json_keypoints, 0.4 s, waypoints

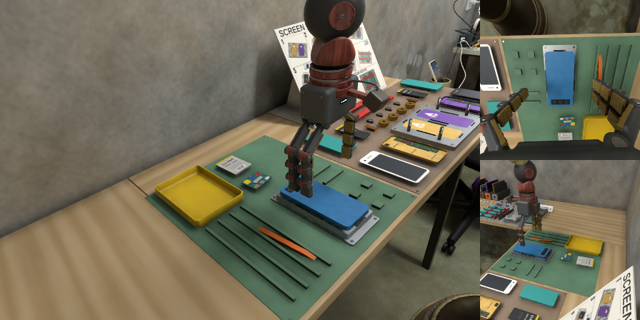R 534 179 88, 0 -2 -100, 44 90 -2, 132. Camera 479 691 437, 34 -78 -52, -93 -35 -9
{"arm": {"points": [533.9, 181.4, 207.7, 500.2, 111.3, 88.9, 567.4, 247.6, 86.6]}}

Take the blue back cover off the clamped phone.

{"arm": {"points": [536.2, 194.4, 200.6, 502.3, 125.9, 80.9, 571.3, 261.3, 80.4]}}
